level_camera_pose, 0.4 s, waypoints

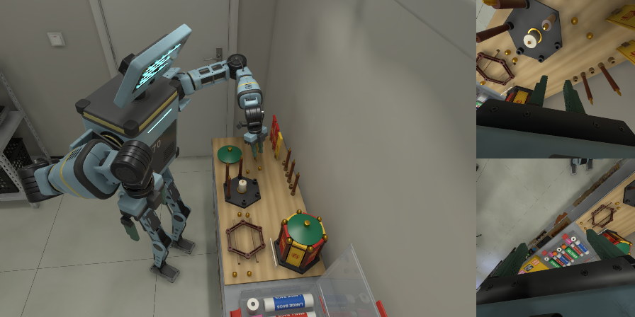R -200 680 438, 0 100 0, 39 0 92, 110. L 140 1024 1039, 18 97 -18, 71 0 70, 31. Base. Camera 1273, 3 72 70, 100 -4 0
R450670360500600500539500592110 L535756510518597482571500570031 B500500500

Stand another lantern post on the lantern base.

L570762499523597487550500587031
